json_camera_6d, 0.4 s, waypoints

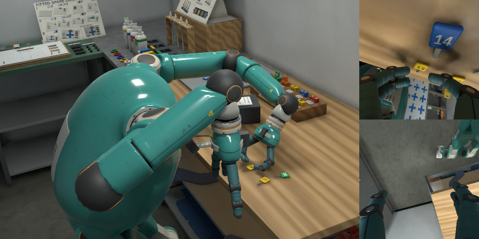R 104 149 949, 8 89 45, -15 -43 89, 126, tips 0 -75 146, 12 74 147, -12 74 147. L 228 150 1453, -51 85 9, 64 45 -62, 32, tips 0 25 130, 12 -24 131, -12 -24 131. Base. Camera 818, -8 -89 -45
{"right": {"position": [0.104, 0.149, 0.949], "rotation": [-0.986, 0.136, -0.100, -0.150, -0.432, 0.889], "gripper": 0.126, "thumb": [0.000, -0.075, 0.146], "index": [0.012, 0.074, 0.147], "middle": [-0.012, 0.074, 0.147]}, "left": {"position": [0.228, 0.150, 1.453], "rotation": [0.571, 0.258, 0.779, 0.641, 0.452, -0.620], "gripper": 0.032, "thumb": [0.000, 0.025, 0.130], "index": [0.012, -0.024, 0.131], "middle": [-0.012, -0.024, 0.131]}, "base": [0.000, 0.000, 0.000]}

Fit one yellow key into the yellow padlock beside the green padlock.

{"right": {"position": [0.104, 0.149, 0.949], "rotation": [-0.986, 0.136, -0.100, -0.150, -0.432, 0.889], "gripper": 0.126, "thumb": [0.000, -0.075, 0.146], "index": [0.012, 0.074, 0.147], "middle": [-0.012, 0.074, 0.147]}, "left": {"position": [0.229, 0.159, 1.458], "rotation": [0.575, 0.251, 0.779, 0.638, 0.459, -0.618], "gripper": 0.019, "thumb": [0.000, 0.019, 0.130], "index": [0.012, -0.016, 0.131], "middle": [-0.012, -0.016, 0.131]}, "base": [0.000, 0.000, 0.000]}
